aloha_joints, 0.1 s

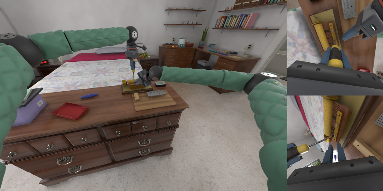R joints 90 45 -90 116 56 -44 -47, 804 -21 114, 60 56 -58, -42 -40 -82, 14. L joints 108 22 -96 81 106 -93 -51, 856 0 214, 0 0 -100, -94 34 0, 29. Torso joints 450. Base. Head -6 35. Camera 143 -9 462, 81 -8 -58, -10 -100 0
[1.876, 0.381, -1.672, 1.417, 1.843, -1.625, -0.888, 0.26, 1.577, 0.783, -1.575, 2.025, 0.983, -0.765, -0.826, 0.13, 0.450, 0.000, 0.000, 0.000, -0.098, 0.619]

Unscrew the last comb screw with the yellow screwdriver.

[1.898, 0.377, -1.715, 1.419, 1.868, -1.596, -0.414, 0.00, 1.577, 0.782, -1.575, 2.025, 0.983, -0.765, -0.826, 0.13, 0.450, 0.000, 0.000, 0.000, -0.097, 0.619]
